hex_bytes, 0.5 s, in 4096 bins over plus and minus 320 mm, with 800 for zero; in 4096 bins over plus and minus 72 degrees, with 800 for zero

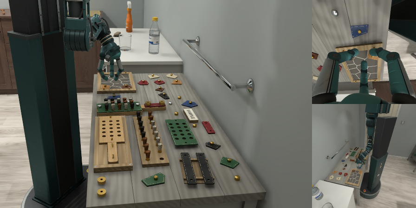R -184 489 1300, 2 100 5, -88 -1 47, 32, tips 0 -24 153, 21 12 152, -21 12 153. Base. Camera 576, 2 43 90, 100 -5 0

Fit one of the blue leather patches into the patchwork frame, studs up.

8B57358F480A847854C88800800800800800800800800800800800800
